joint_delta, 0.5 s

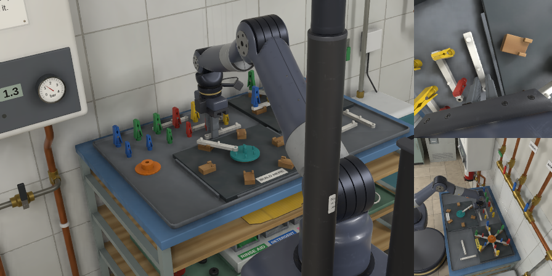R joints 7 58 52 0 70 -97, 656 -72 18, 0 0 -100, -100 -1 0, 13. Torso joints 491. Base. Camera -599 648 772, 77 -43 -47, -51 -86 -6

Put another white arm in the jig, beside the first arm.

R509420581499499320487 B500500500
